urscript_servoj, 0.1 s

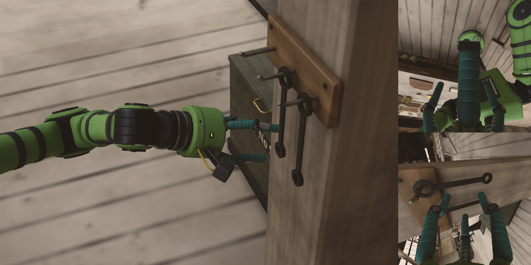R joints 66 4 66 124 162 90 7, 405 -625 1292, 65 -66 -37, -58 -12 -80, 60. L joints 139 8 -90 78 137 -105 77, 348 -25 1429, 0 0 -100, 0 -100 0, 102. Torso joints 880. Camera -316 -883 1940, 68 36 -64, 43 -90 -4
servoj([1.1496, 0.0612, 1.1522, 2.1648, 2.8213, 1.5740, 0.1174]) # right
rq_move(106) # right
servoj([2.4271, 0.1398, -1.5749, 1.3639, 2.3975, -1.8276, 1.3363]) # left
rq_move(0) # left
set_torso([0.880])

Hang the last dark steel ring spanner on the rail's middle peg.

servoj([1.2257, 0.1115, 1.2204, 2.1422, 2.8159, 1.5971, 0.0143]) # right
servoj([2.4270, 0.1440, -1.5747, 1.3653, 2.3971, -1.8289, 1.3343]) # left
